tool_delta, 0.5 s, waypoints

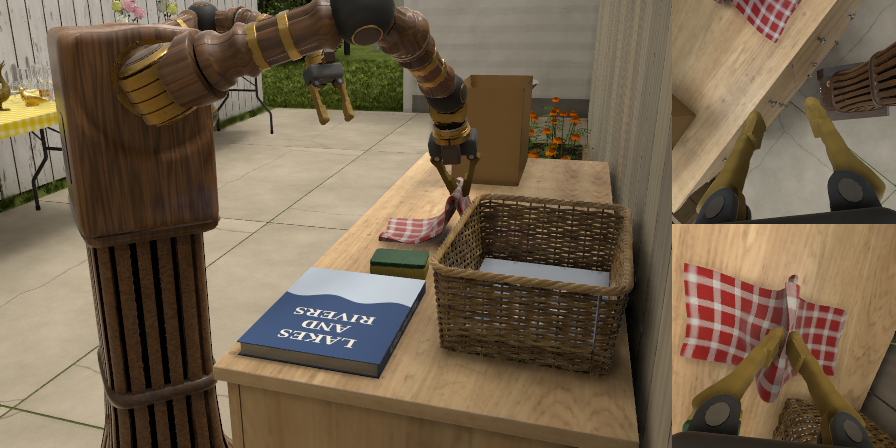R 232 361 1248, 20 93 30, 95 -11 -30, 3. L -6 262 1537, 27 87 -42, -85 0 -53, 51. Camera 1279, -1 32 95, 100 3 0

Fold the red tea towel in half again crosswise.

R531574413482500493497 L500501500
